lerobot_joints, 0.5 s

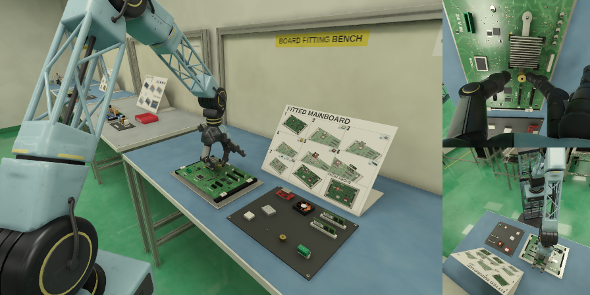R joints -4 33 -12 103 9 45 19, 720 -67 57, 1 0 -100, 85 -53 1, 28, tips 0 -23 175, 30 124 157, 0 29 179, -30 125 157. Torso joints 447. Base. Camera -105 -378 527, 86 30 -41, 31 -95 -5
{"j1.pos": -3.7, "j2.pos": 32.9, "j3.pos": -12.4, "j4.pos": 102.6, "j5.pos": 9.3, "j6.pos": 44.9, "j7.pos": 18.7, "grip.pos": 18, "thumb_x.pos": 0.0, "thumb_y.pos": -22.8, "thumb_z.pos": 175.0, "index_x.pos": 30.3, "index_y.pos": 124.3, "index_z.pos": 157.1, "middle_x.pos": 0.0, "middle_y.pos": 28.6, "middle_z.pos": 179.3, "ring_x.pos": -30.3, "ring_y.pos": 124.9, "ring_z.pos": 156.8, "t1.pos": 447.0, "forward.pos": 0.0, "left.pos": 0.0, "turn_left.pos": 0.0}

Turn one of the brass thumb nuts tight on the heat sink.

{"j1.pos": -1.6, "j2.pos": 35.1, "j3.pos": -12.3, "j4.pos": 98.5, "j5.pos": 9.5, "j6.pos": 47.2, "j7.pos": 17.3, "grip.pos": 15, "thumb_x.pos": 0.0, "thumb_y.pos": -25.1, "thumb_z.pos": 175.5, "index_x.pos": 30.3, "index_y.pos": 124.3, "index_z.pos": 157.1, "middle_x.pos": 0.0, "middle_y.pos": 21.3, "middle_z.pos": 178.0, "ring_x.pos": -30.3, "ring_y.pos": 125.1, "ring_z.pos": 156.3, "t1.pos": 447.1, "forward.pos": -0.1, "left.pos": 0.0, "turn_left.pos": 0.0}
